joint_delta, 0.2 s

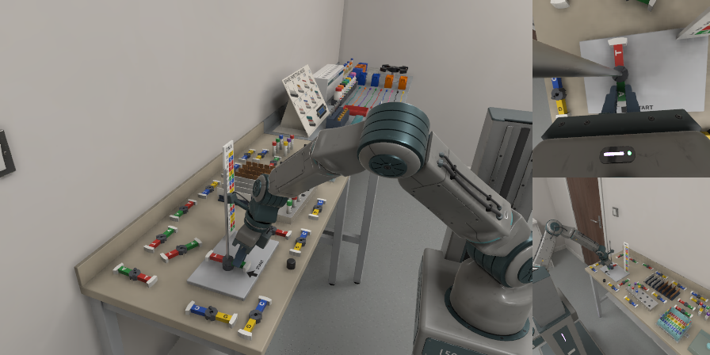R joints 52 45 -48 107 71 37 -52, 104 -568 847, 9 -34 -94, -100 -1 -9, 15. Torso joints 470. Base. Camera 815 -222 1491, -83 -32 -46, -37 93 2

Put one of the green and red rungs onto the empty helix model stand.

R500500500500499500501513 B500500500
